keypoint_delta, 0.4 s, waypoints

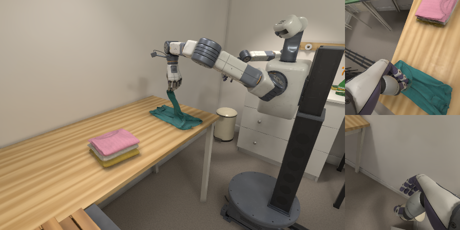R 450 400 1533, 0 100 0, -73 0 68, 44, tips 15 17 124, 21 76 126, 4 77 125, -12 77 122, -28 78 109. L -13 330 1071, -10 91 39, -22 -40 89, 0, tips 14 -42 124, 22 -52 126, 3 -49 125, -13 -47 121, -28 -49 109. Base. Camera 1315, 0 42 91, 100 -1 0

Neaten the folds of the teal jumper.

R501500500502500497496500503t500500500i500500500m500500500r500500500l500500500 L427610560491497504493498505t505466482i497523489m502509495r500500500l500499500 B500500500
